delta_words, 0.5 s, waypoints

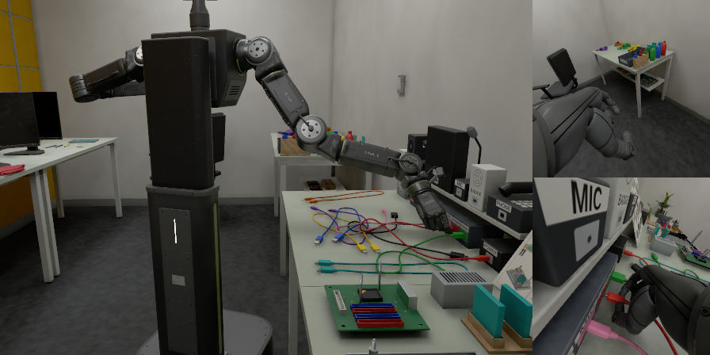R 476 384 999, 41 91 -3, -8 0 -100, 2, tips 13 28 90, 16 48 92, 6 38 53, -8 37 47, -18 35 42. L -374 142 1822, 48 87 -13, -25 0 -97, 20, tips 14 -17 91, 14 -62 91, 5 -36 62, -8 -34 55, -18 -33 50. Base. Camera 404, 0 22 97, 100 1 0

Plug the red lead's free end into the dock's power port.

R left 7 down 1 tipaway 0 close 2t504514492i503484488m500501498r499500499l500501499 L right 1 B500500500
